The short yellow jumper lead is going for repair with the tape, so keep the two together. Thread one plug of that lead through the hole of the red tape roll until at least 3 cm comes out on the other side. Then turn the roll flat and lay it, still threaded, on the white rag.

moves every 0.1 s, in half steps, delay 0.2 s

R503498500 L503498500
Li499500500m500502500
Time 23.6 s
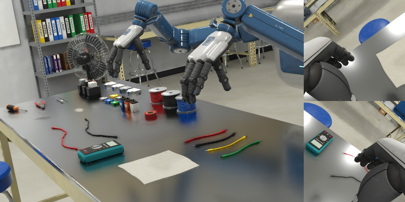C514 R467592762501600501413501451136t521485675i530648677m506649678r482650673l460647646e530581870 L534593624500600500587500550136t521516675i530351677m506351678r482350673l460353646e651587601

Li497500500m500528498r500515502l500503502
Li494500500m500562479r500559491l502532509
Li493500499m502578446r502584458l508576494
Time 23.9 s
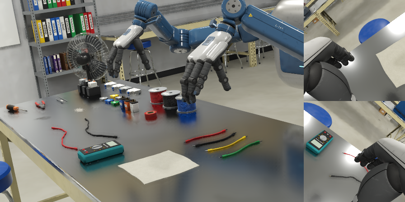C514 R467593762501600501413501451136t521485675i530648677m506649678r482650673l460647646e530581870 L534593624500600500587500550136t521516675i529351677m506352678r482350673l460353646e651587601

Lm503557439r504573424l510587455
Lm503525455r502534433l507555431
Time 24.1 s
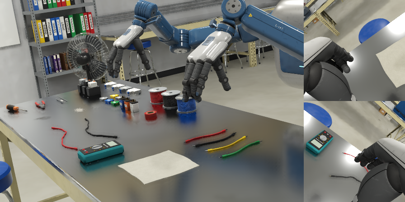C514 R467593762501600501413501451136t521485675i530648677m506649678r482650673l460647646e530581870 L534593624500600500587500550120t521516675i525352677m505398667r482390671l461372653e651587601

Lr501507463l502517446
Lm500502491r501500490l500499477
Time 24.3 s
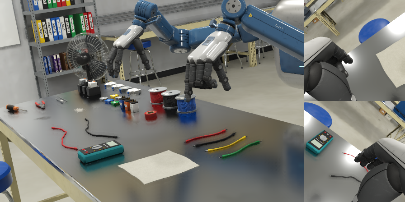C514 R467593762501600501413501451136t521485675i530648677m506649678r482650673l460647646e530581870 L534593624500600500587500550098t521516675i522356678m508436621r485442615l469441624e651587601

Lm500500493r501500497l501499496
Lm500500495l501499498
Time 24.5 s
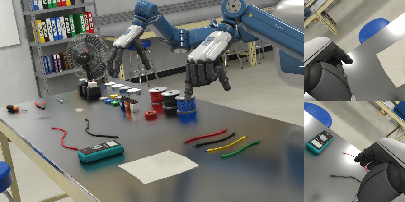C514 R467593762501600501413501451136t521485675i530648677m506649678r482650673l460647646e530581870 L534593624500600500587500550097t521516675i522357678m509438611r485443596l469445588e651587601

Ri501500500m501500500r500485502l500497502
Ri503500500m502500500r501441491l502469509
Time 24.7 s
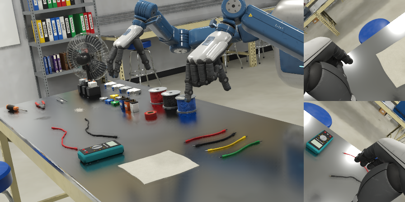C514 R467593762501600501413501451136t521485675i530648677m506649678r482650673l460647646e530581870 L534593624500600500587500550097t521516675i522357678m509438606r486443594l470445586e651587601

Rm503500500r502416458l509424494
Ri503501500r503428424l511413455
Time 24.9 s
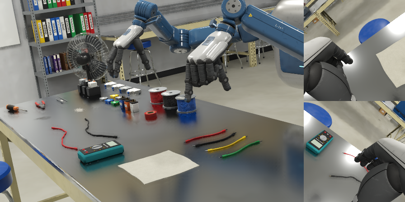C514 R467593762501600501413501451136t521485675i530648677m506649678r482641674l460645647e530581870 L534593624500600500587500550097t521516675i522357678m509438606r486443594l470444585e651587601

Rr501466432l506444432
Rr501493463l502483450
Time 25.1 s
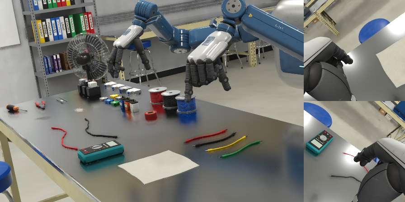C514 R467593762501600501413501451136t521485675i533648677m508649678r484575649l466591651e530581870 L534593624500600500587500550097t521516675i522357678m509438606r486443594l470444585e651587601

Rr501500491l501500480
Rr501500498l501501494
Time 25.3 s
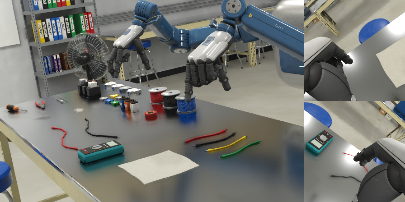C514 R467593762501600501413501451136t521484675i534649677m509649678r485557599l470553598e530581870 L534593624500600500587500550097t521516675i522357678m509438606r486443594l470444585e651587601

R504492499l501501496 L503494500
R504484499r500500499l500501496e496490493 L503486500e496490501
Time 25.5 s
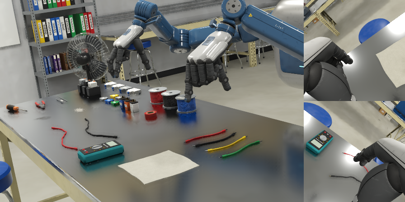C514 R467593762501600501413501451136t521484675i534648677m509649678r486557595l470554590e530581870 L534593624500600500587500550097t521516675i522357678m509438606r486443594l470444585e651587601

R503472500e496478493 L504472499e497478503
R503460500e497466491 L504460499e497466503
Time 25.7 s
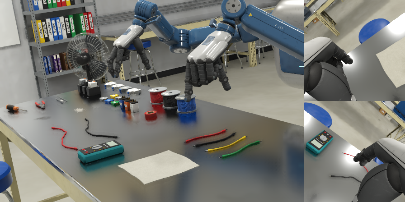C514 R467592762501600501413501451136t521484675i534648677m509649678r486557594l470555586e530581870 L534592624500600500587500550097t521516675i522357678m509438606r486443594l470444585e651587601

R506450500e497458491 L504452501e494456503
R504444501e496454490 L504446501e491452503
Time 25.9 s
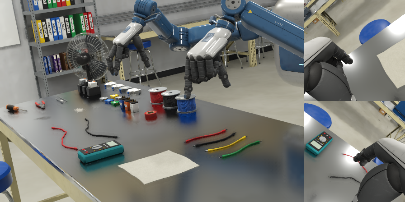C514 R467588762501600501413501451136t521484675i534648677m509649678r486557594l469555585e530579870 L534589624500600500587500550097t521516675i522357678m509438606r486443594l470444585e651585601

R503446500e495454489 L503446500e491454503
R501452499e496460490 L503452500e494460503
